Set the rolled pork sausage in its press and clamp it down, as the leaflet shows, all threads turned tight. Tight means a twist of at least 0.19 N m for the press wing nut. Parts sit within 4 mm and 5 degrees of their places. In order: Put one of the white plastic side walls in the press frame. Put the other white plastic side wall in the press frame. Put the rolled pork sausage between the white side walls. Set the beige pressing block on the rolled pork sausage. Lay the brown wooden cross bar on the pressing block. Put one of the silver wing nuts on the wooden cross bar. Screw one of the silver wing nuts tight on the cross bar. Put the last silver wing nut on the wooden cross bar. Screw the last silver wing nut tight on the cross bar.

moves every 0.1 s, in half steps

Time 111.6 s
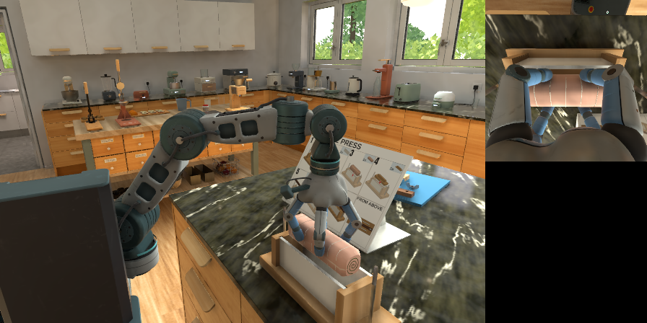C518 R545599411500600500526500596074t500454657i546500657m500547657r454500657e473539418

R498506500i482493495m499487497r519494495
R498506500t500510498i483493495m499487497r519494494
R498506500i483494495m499488497r519494494
R500506500i483494495m499488497r519494494
R500506500i483494495m499488497r519494495
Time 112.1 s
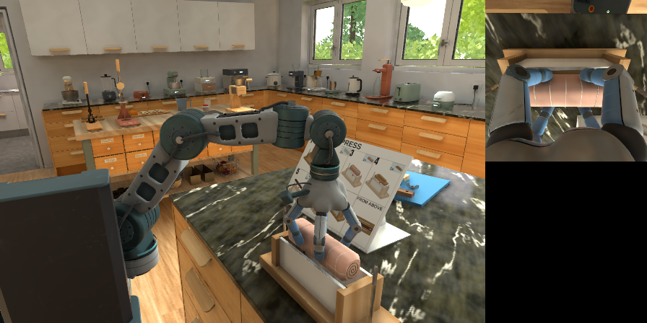C518 R545602411500600500526500596074t500454657i546500657m500547657r454500656e473539418

R498506500i483494495m499488497r518494495
R498506500i484494496m499488498r518494495
R498506500i484494496m499488498r518494495
R498506500i484494496m499488498r518494495
R498506500i484494495m499488497r518494495
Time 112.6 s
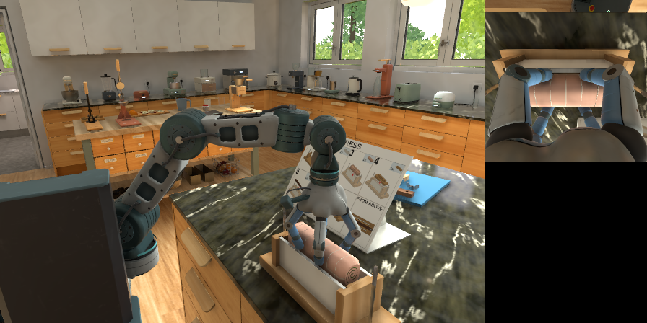C518 R545605411500600500526500596075t500454657i546500657m500547657r454500657e473539418

R500506500t500509498i484494495m499488497r518494495
R500506500i484494495m499488497r518494495
R500496500t500508499i484494496m499488498r518494495
Ri484494496m499488498r518494495
Rt500510498i484494496m499488498r518494495
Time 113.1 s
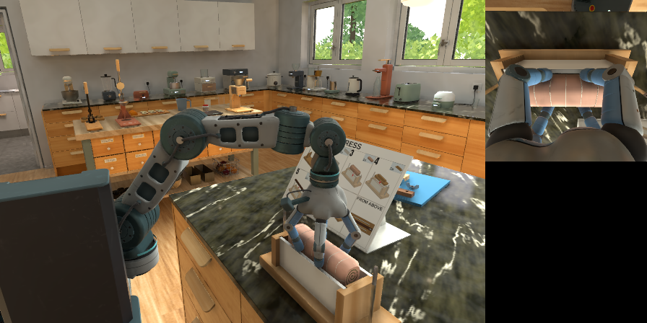C518 R545606411500600500526500596075t500453657i547500656m500547657r454500657e473539419

R498496500t500509499i484494496m499488498r518494495
Rt500510498i484494496m499488498r518494495
Ri484494496m499488497r518494495
Ri484494496m499488497r518494495
Rt500509498i484494496m499488497r518494495
R498492500i484494496m499488497r518494495
Ri484494496m499488498r518494495
Rt500511498i484493496m499488498r518494495
Ri484493496m499488498r518494495
Rt500510498i484493496m499488498r518494495
Ri484493496m499488497r518494495
Ri484493496m499488497r518494495
Ri485496496m499489497r518497495
R500498500t500505499i493497498m499495499r508497498
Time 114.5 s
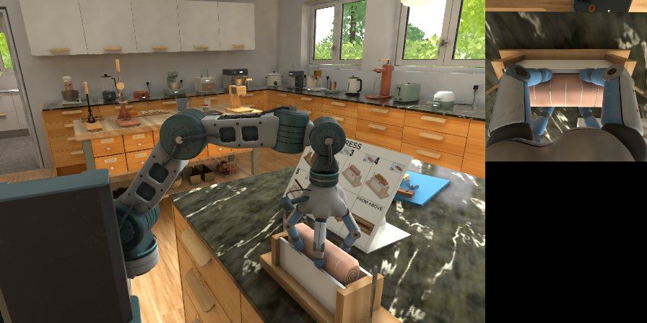C518 R545605411500600500526500596075t500453657i547500656m500547657r454500657e473539418

Rt500499500i501500500m500501500r499500500
Rt500498500i502500500m500502500r498500500
Rt500496500i504500500m500504500r496500500
Rt500489500i511500500m500511500r489500500
Rt500483500i516500500m500516500r484500500
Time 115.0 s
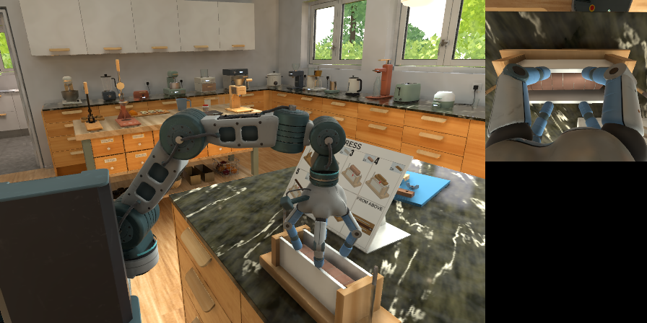C518 R545605411500600500526500596086t500447657i552500657m500553657r448500657e473539418

Rt500488500i513500500m500512500r487500500
Ri507500500m500507500r493500500
hold
Ri501500501
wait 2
Rt500508500i492500500m500492500r508500500
